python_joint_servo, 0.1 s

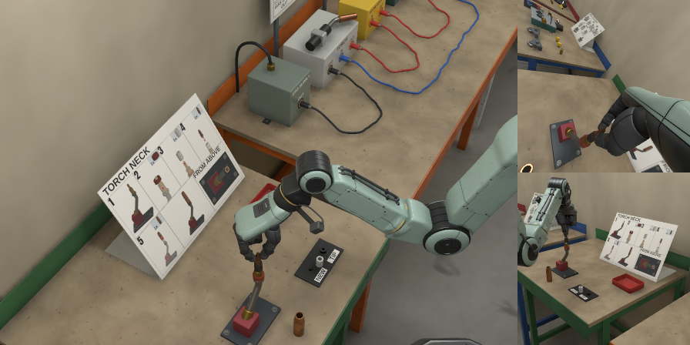R joints -28 16 112 5 -91 -8, 555 296 235, 1 -1 -100, 79 62 0, 0, tips 20 43 148, 22 68 151, 8 53 76, -13 52 67. Torso joints 774. Camera 100 1042 1434, 35 -59 -73, -87 -50 -2
arm.servo_j([-0.491, 0.274, 1.953, 0.095, -1.589, -0.145])
arm.gripper.move(0.000)
arm.move_thumb(0.020, 0.043, 0.148)
arm.move_index(0.022, 0.068, 0.151)
arm.move_middle(0.008, 0.053, 0.076)
arm.move_ring(-0.013, 0.052, 0.067)
torso.move(0.774)

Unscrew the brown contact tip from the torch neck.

arm.servo_j([-0.406, 0.318, 1.888, 0.345, -1.642, -0.475])
arm.move_thumb(0.023, 0.058, 0.143)
arm.move_index(0.025, 0.052, 0.145)
